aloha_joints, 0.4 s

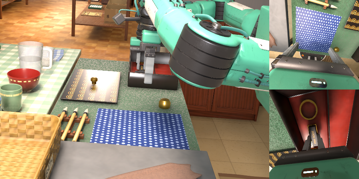R joints 103 80 -108 108 91 -84 117, 494 -490 746, -1 0 -100, -100 0 1, 21. L joints 102 30 -84 110 104 -97 81, 497 70 903, 0 -1 -100, 0 -100 1, 110. Torso joints 420. Base. Camera 550 1092 1229, -2 -94 -35, -100 -1 8
[1.785, 0.521, -1.465, 1.912, 1.818, -1.698, 1.419, 1.00, 1.791, 1.399, -1.882, 1.882, 1.583, -1.473, 2.050, 0.19, 0.420, 0.000, 0.000, 0.000]

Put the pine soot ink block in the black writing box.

[1.777, 0.623, -1.453, 1.964, 1.818, -1.715, 1.371, 1.00, 1.791, 1.397, -1.881, 1.880, 1.585, -1.474, 2.050, 0.29, 0.420, 0.000, 0.000, 0.000]
